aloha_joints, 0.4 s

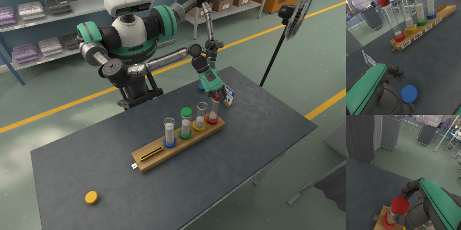R joints 96 -2 -70 68 49 -80 78, 603 160 219, 3 32 -95, 99 -11 -1, 38, tips 15 20 124, 24 73 126, 6 72 125, -10 43 56, -22 42 51. L joints 45 114 -63 135 106 -21 0, 355 304 47, -8 -26 -96, -96 29 0, 63, tips 15 -8 124, 24 -86 126, 6 -86 125, -10 -40 66, -21 -40 59. Torso joints 219. Base. Camera 1017 -330 786, -56 35 -75, 53 85 0
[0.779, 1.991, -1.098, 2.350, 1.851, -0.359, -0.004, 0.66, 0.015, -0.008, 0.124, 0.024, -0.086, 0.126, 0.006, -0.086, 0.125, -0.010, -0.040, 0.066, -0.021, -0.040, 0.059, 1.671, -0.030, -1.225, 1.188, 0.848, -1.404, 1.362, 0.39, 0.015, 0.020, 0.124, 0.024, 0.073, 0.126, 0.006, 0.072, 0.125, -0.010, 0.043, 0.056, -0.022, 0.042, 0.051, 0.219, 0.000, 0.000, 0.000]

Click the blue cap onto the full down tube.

[0.756, 1.974, -1.109, 2.341, 1.817, -0.333, 0.007, 0.66, 0.015, -0.007, 0.124, 0.024, -0.086, 0.126, 0.006, -0.087, 0.125, -0.010, -0.040, 0.066, -0.021, -0.040, 0.059, 1.673, -0.022, -1.255, 1.194, 0.861, -1.383, 1.379, 0.24, 0.018, 0.056, 0.112, 0.022, 0.053, 0.120, 0.006, 0.054, 0.118, -0.010, 0.042, 0.056, -0.021, 0.041, 0.051, 0.218, 0.000, 0.000, 0.000]
